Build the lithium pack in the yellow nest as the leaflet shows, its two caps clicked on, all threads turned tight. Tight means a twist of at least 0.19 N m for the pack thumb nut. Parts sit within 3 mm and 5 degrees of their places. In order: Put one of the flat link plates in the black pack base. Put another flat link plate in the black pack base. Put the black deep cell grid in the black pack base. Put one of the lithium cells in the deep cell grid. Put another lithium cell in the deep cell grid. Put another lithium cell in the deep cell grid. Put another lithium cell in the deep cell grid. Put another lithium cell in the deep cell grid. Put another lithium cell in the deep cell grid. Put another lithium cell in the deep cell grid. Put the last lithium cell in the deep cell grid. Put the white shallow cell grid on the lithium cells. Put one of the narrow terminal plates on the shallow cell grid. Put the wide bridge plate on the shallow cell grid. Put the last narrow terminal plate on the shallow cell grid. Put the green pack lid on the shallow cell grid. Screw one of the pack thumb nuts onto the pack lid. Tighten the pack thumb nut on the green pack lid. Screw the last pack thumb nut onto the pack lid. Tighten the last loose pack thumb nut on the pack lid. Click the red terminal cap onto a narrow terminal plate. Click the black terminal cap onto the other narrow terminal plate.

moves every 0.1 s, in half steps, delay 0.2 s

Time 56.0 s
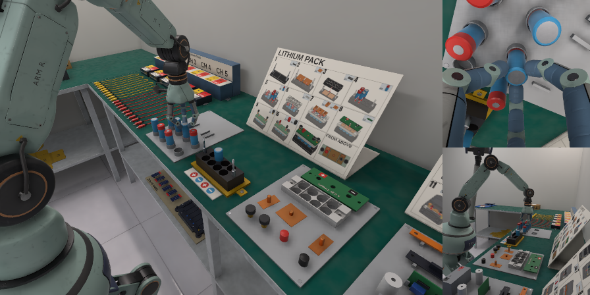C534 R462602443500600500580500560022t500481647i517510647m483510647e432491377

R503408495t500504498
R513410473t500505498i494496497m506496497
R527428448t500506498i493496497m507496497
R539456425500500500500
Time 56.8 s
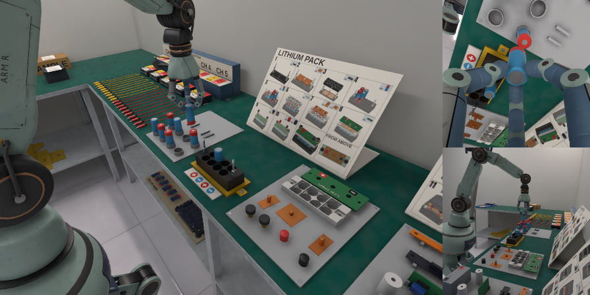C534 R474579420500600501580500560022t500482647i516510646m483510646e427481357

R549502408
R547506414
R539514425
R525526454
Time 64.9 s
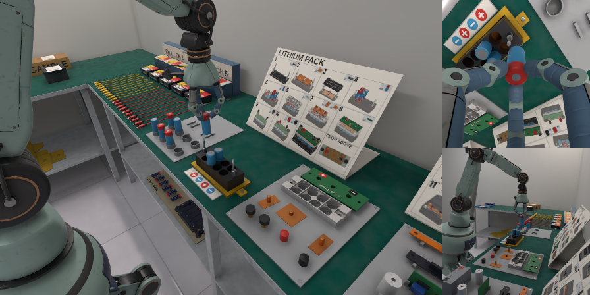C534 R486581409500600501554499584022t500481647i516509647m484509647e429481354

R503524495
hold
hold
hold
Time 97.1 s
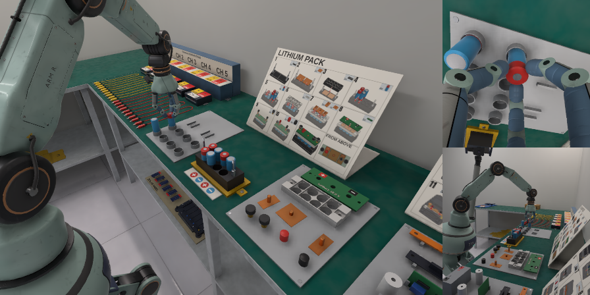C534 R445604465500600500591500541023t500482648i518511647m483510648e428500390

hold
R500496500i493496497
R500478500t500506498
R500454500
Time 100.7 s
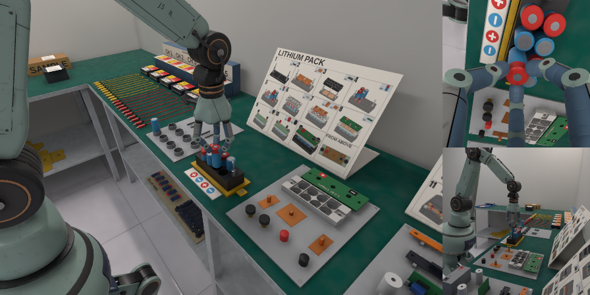C534 R490595390499600500591501541021t500483647i517510646m484510647e432481352

hold
Rt500506497m507496497
hold
hold
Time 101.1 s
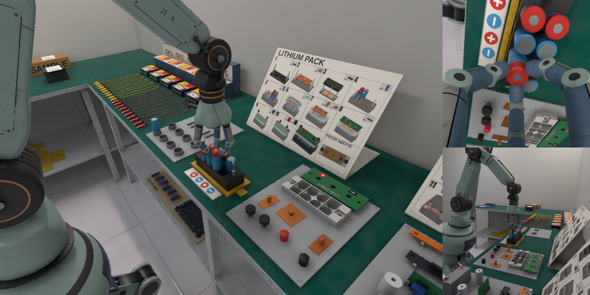C534 R490597390499600500591500541021t500483647i517510646m484510647e433481352

R500508500
R498518499
R500520500
R500516500
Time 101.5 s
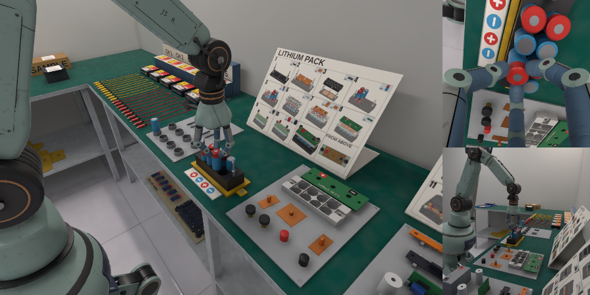C534 R490599390499600500591501541021t500483647i517510646m484510647e434482353

hold
R500502500
hold
hold
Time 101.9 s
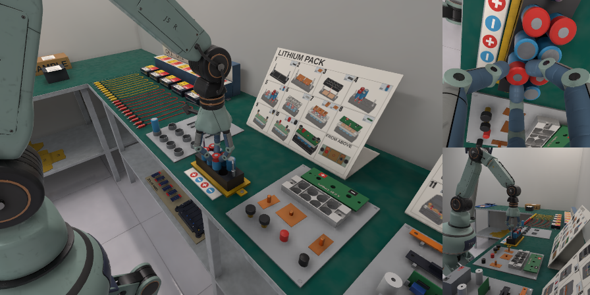C534 R490601390499600500591501541021t500483647i517510646m484510647e435482353

Rt500503499i496498499m503498499
Rt500499500i499500500m501500500
Rt500498500i502501500m498501500
Rt500496500i504502500m497502500
hold
Rt500497500i501500500
hold
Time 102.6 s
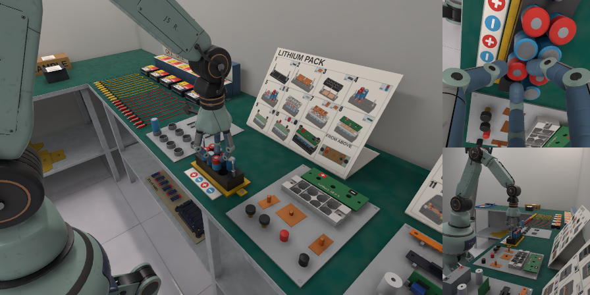C534 R490601390499600501591500541028t500479647i520512647m482511647e435482353

hold
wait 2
R499480502
R494462506
R476462525500502500500
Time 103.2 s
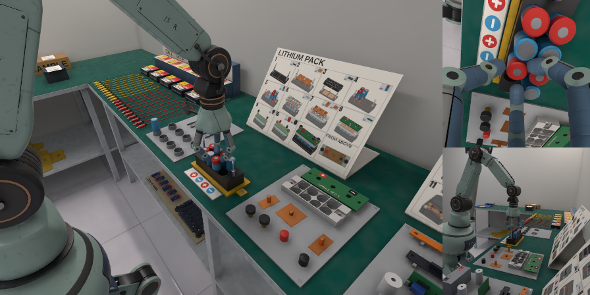C534 R490600390499600500591501541030t500477647i520512647m481512647e434482353

R460474546500504500500t500497500i502501500m497501500
R450488558500506500500
R443500561500506500500
R442504563500506500500i501501500
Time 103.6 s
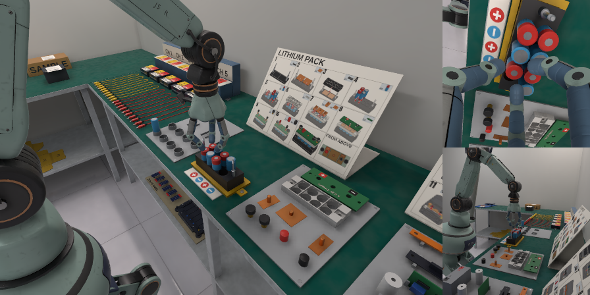C534 R484593397500600501592500539033t500476647i521512647m479512647e429480352

R444504564500508500500
R444506564502508501500
R443506561502506501500
R441506564500506500500
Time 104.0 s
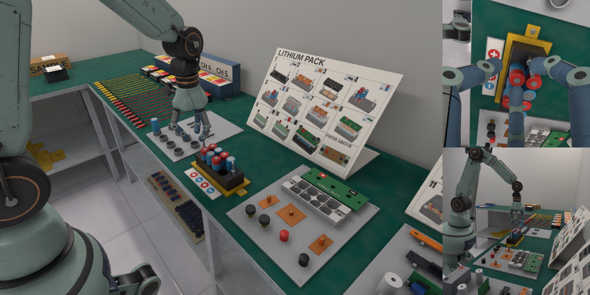C534 R472594411500600500594500534036t500474647i522513647m478513647e428481356

R444506564500508500500
R444506564502508501500
R443504561502506501500
R442504563502506501500
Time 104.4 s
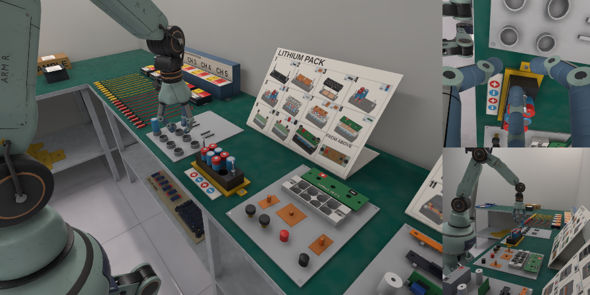C534 R459595424500600500596500529036t500474647i522513647m478513647e427482362

R444506564502508501500
R444506564500508500500
R443506565500508500500
R444506564502506501500
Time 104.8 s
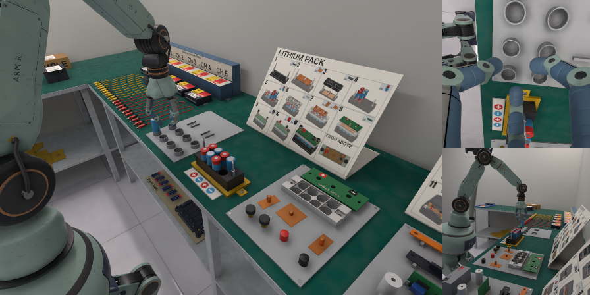C534 R447596438500600500597500523036t500474647i522513647m478513647e425486371

R445504562502506501500
R454504549502508501500
R468504534500508500500
R482500520
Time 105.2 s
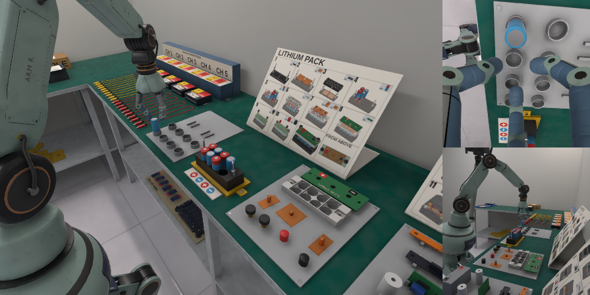C534 R435597452500600500598500518036t500474647i522513647m478513647e423490379

hold
R500500500
hold
R500502500
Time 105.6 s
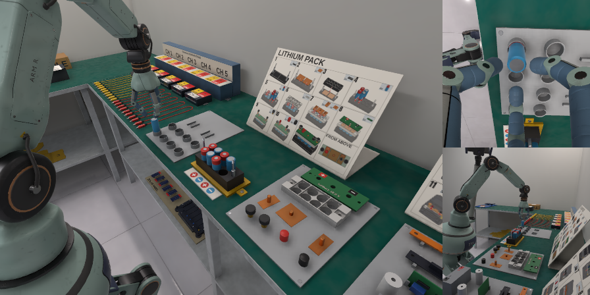C534 R432597455501600500599500515036t500474647i522513647m478513647e422491381

R500510500
R501520498
R502528501
R502528501t500506500i495497500m505497500
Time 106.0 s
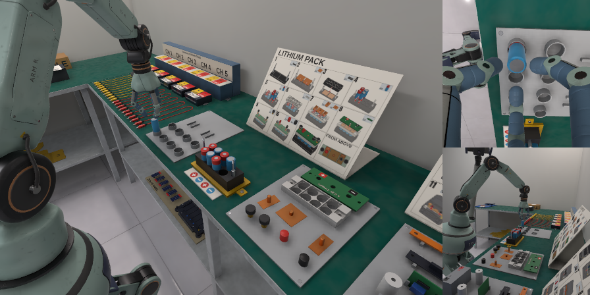C534 R432600455500600500599500516036t500474647i522513647m478513647e422491382

R500520500
R499512497t500506500i495497500m506497500
Rt500506500i495497500m506497500
R500500500t500506500i495497500m506497500
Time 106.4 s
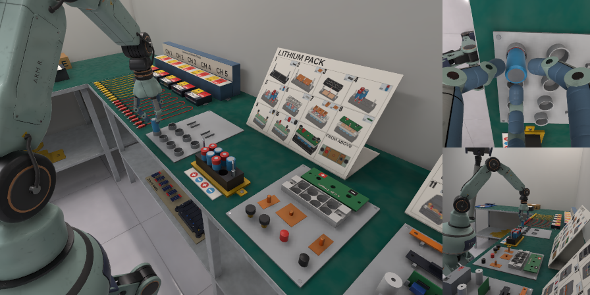C534 R432604455500600500599500515026t500479647i518511647m482511647e423493384

Rt500503499i496498498m504497498
Rt500505496i492495495m508495494
Rt500506496
Rt500506497m508495496
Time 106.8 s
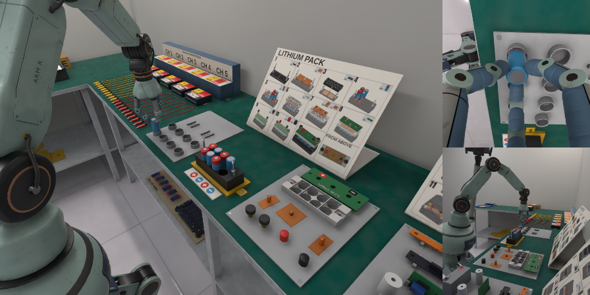C534 R432604455500600500599500515022t500482647i517510647m484510647e423493384

R500496500i493497497m507496497
R500480500
R500456500
R501430498
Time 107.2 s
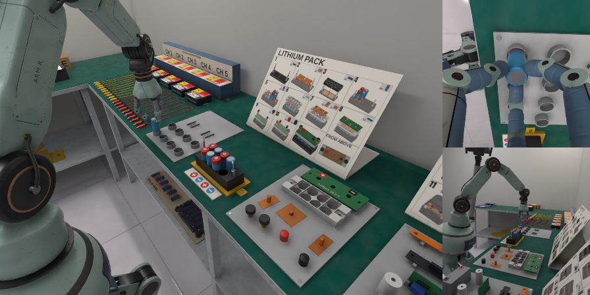C534 R432604455500600500599500516022t500482647i517510646m484509647e422492383

R505412496
R518412480
R534424463
R552452443
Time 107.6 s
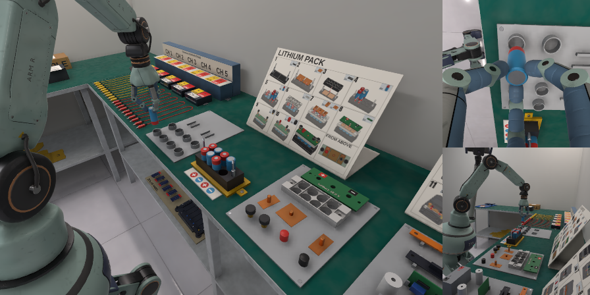C534 R433588454500600500599500516022t500482646i517510646m484509647e421487375

R563480429
R567496424
R569500423500500500500
R569500423
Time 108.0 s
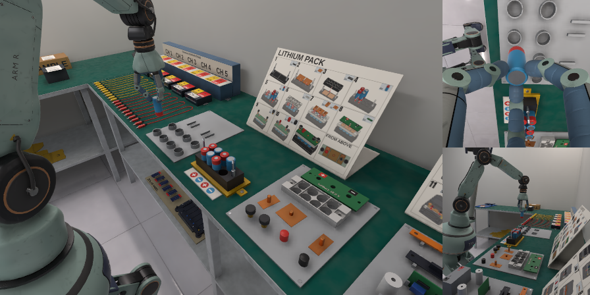C534 R444579441500600500599500516022t500482646i517510646m484509647e423482363

R568500425
R569500423
R567500424
R568500422
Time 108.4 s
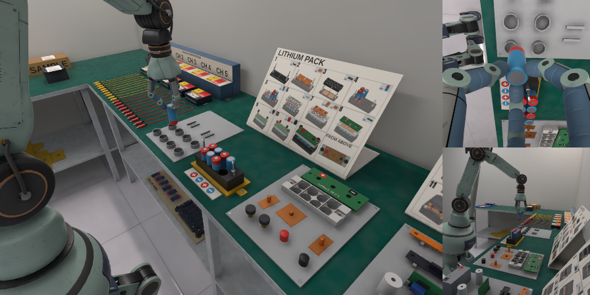C534 R459579425500600501599500516022t500482646i517510646m484509647e423479354

R569500423
R567498427
R567498427
R568500425
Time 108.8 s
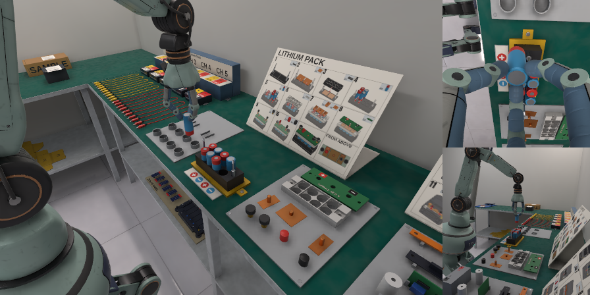C534 R474579408500600501599500516022t500482646i517510646m484509647e423477349

R568502425
R563508429
R555516438
R534526463
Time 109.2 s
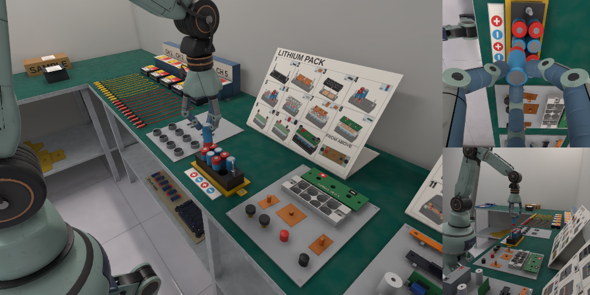C534 R489580391500600501599500516022t500482646i517510646m484509647e425478347

R515532484
R504524498
hold
hold
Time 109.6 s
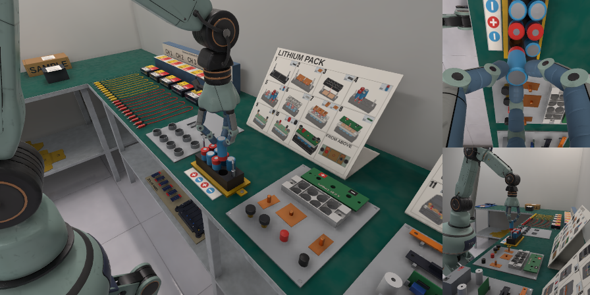C534 R495585384500600500599500516022t500482646i517510646m484509647e429479348

hold
R497516501
R497534501
R497540501
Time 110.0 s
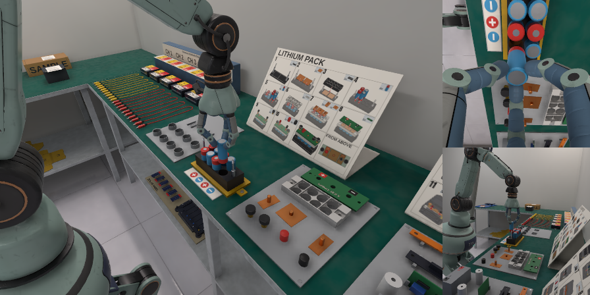C534 R495586384501600500599499516022t500482646i517510646m484509647e430479349

R498540499
R500530500
R500520500
R500510500i493495497
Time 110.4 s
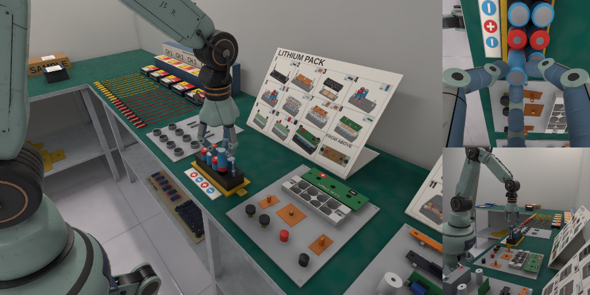C534 R495595384500600500599500516022t500482646i517510646m484509647e433481351

hold
hold
hold
R500508500
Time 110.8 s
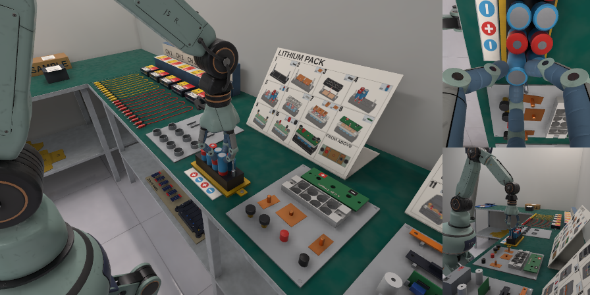C534 R495597384500600500599500516022t500482647i517509647m484509647e434481351

R500516500
R500518500
R500514500
R500508500
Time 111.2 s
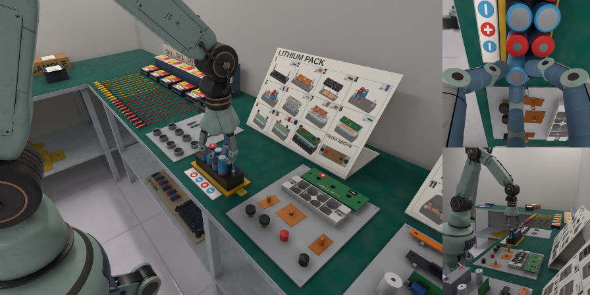C534 R495599384500600500599500516022t500482647i517509647m484509647e435482352

hold
hold
Rt500504498i494497497m505497498
Rt500501499i498499499m502499499
Rt500499500i501501500m499501500
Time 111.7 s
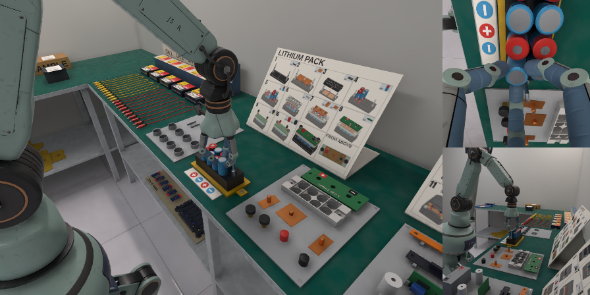C534 R495601384500600500599500516022t500482647i517509647m484510647e436482352

Rt500497500i503502500m497502500
Rt500497500
Rm498501500
hold
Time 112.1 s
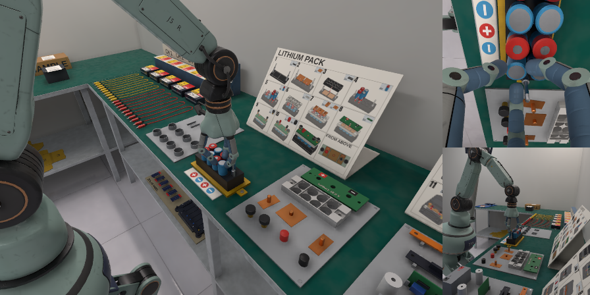C534 R495600384500600500599500516027t500479647i519511647m481511647e436482352

Ri501501500
Ri502501500
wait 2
R503478499
R509458497i501501501
R541460481502492501500i499500501
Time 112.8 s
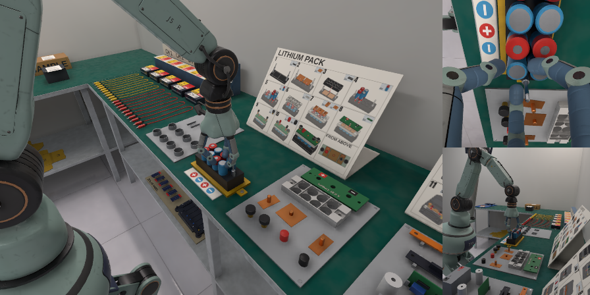C534 R495599384501600500599499516030t500478647i521512646m480512647e435482352

R574476467501484503500t500494500i504503500m495503500
R596492460499480502500t500482500i514508500m484509500
R598504459498480499500t500476500i520512500m479512500
R598514459499478497500
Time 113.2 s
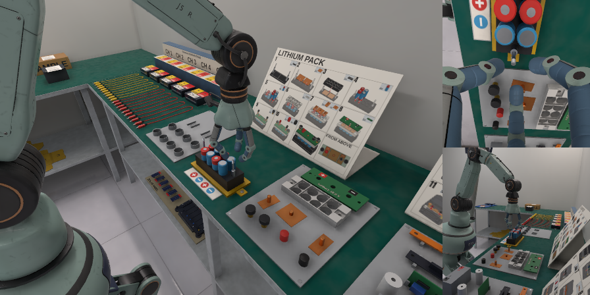C534 R512593377499600501596501527051t500466647i529517647m471517647e441484351

R597520458499478497500i509505499
R598524457500478500500
R598526459500478500500
R596532460499478497500
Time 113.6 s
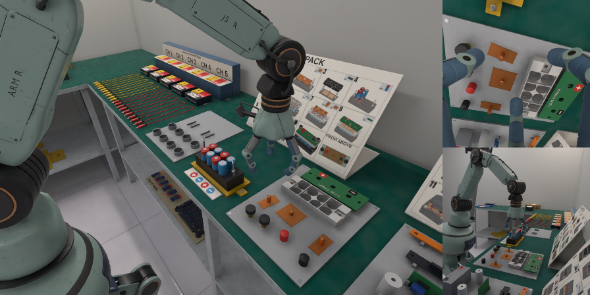C534 R530596369499600501591500541079t500453647i541524647m459524647e456493351

R587534462499478497500
R560540475499478497500
R529542488499480497500
R508526498499486497500
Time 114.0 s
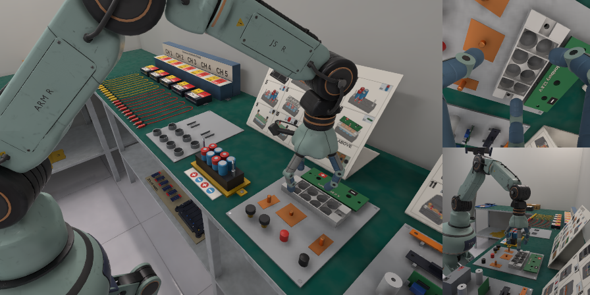C534 R548604362499600500583500555079t500452647i541524646m459524647e470505349

hold
R500500500500500500500
hold
hold
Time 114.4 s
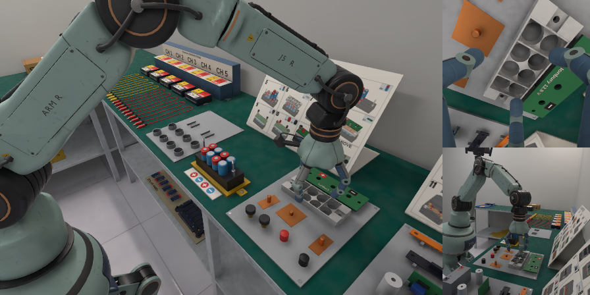C534 R549607361500600500580500560079t500452647i541524646m459524647e472507349

R502518501
R503536499
R504542498
R503532499
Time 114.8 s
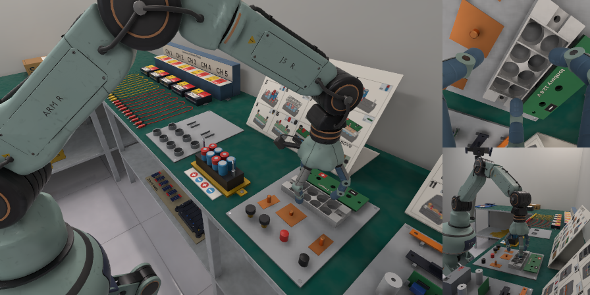C534 R549611361500600500580500560079t500452647i541524646m459524647e473509349

R500518500
hold
hold
Rt500505500i496498500m504497500
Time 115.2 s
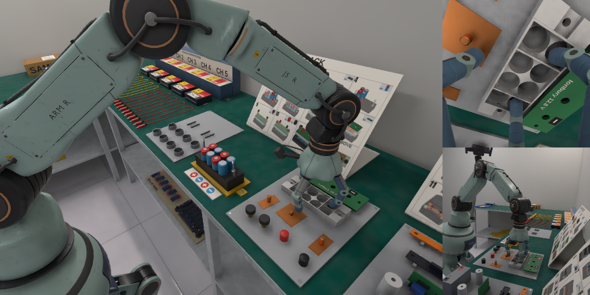C534 R550615361500600500580500560079t500452647i541524646m459524647e474511349

hold
Rt500505500i496498500m504497500
Rt500505500i496498500m505498500
Rt500505500i496498500m505498500
Rt500505500i500500501m501500500
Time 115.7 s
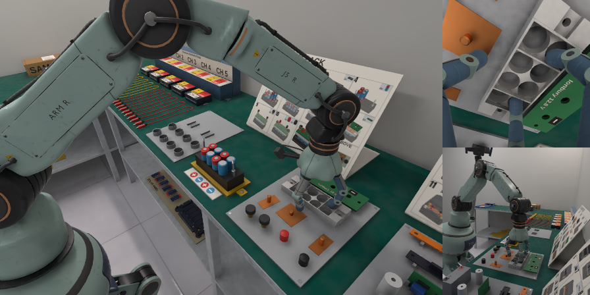C534 R550615361500600500580500560070t500458647i538522646m463521647e474511349

Rt500505500i500501500
Rt500505500
Rt500505500
Rt500505500
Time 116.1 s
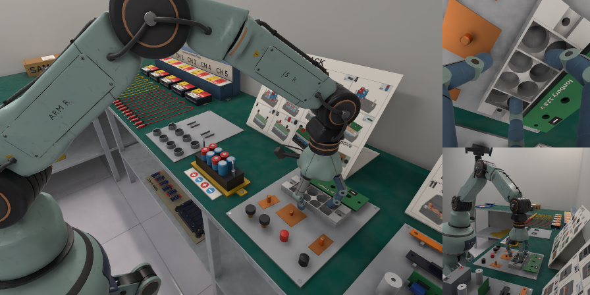C534 R550615361500600500580500560065t500464647i538522647m463521647e474511349

Rt500505500
Rt500505500
Rt500505500
Rt500505500
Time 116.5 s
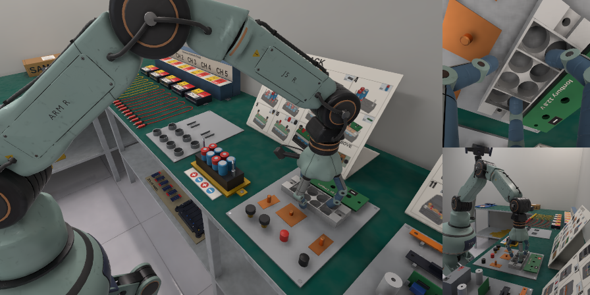C534 R550615361500600500580500560061t500471647i538522647m463521647e474511349

Rt500505500
Rt500502500
Rt500502499i495497499m506497499
Rt500505497i490494498m510494497
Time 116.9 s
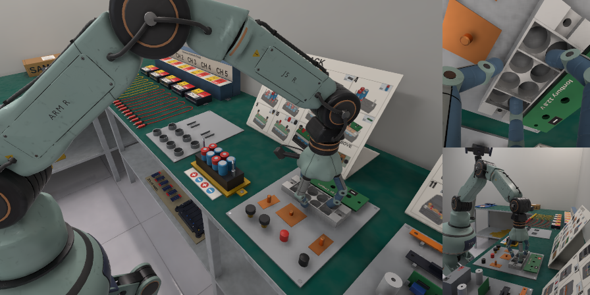C534 R550615361500600500580500560058t500476647i538522647m463521647e474511349

Rt500506497i489493498m512493497
hold
Rt500506498i490495498m510495498
Ri490496498
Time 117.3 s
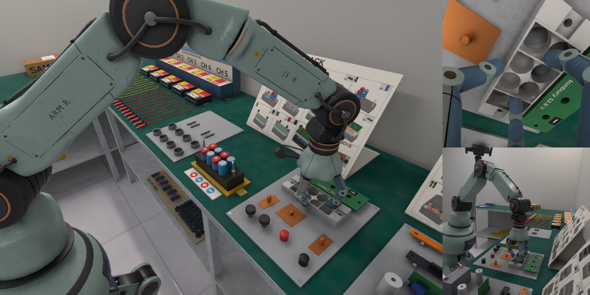C534 R550615361500600500580500560054t500477646i536521646m465519646e474511349

hold
R500496500
R500478500
R495456504
R475440517
R454432534
R433442547m511496498
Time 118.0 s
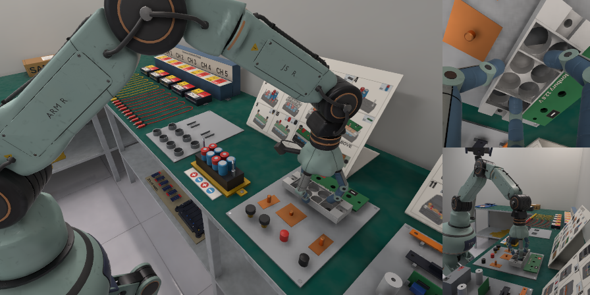C534 R549609362500600500580500560054t500477646i536521646m465519646e470506350

R423458555
R419464557
R416466559
R416470559
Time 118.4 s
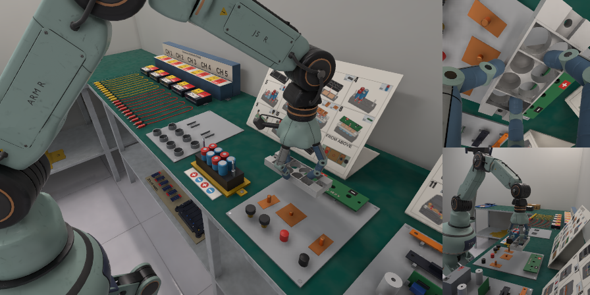C534 R534598372501600500580500560054t500477646i536521646m465520646e457494353

R418476559
R423482555
R426488554
R428494551
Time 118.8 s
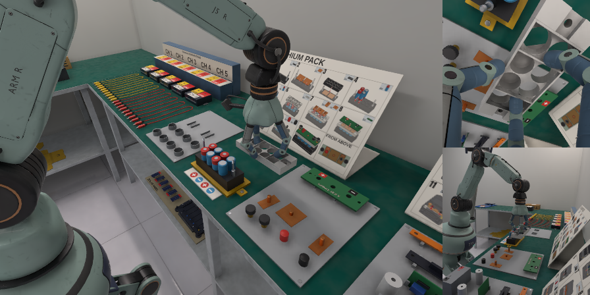C534 R514591387501600500580499560054t500477646i536521646m465520646e444487354

R432496549
R444498542
R458500532500498500500
R477500516t500505498i489496498m511496498
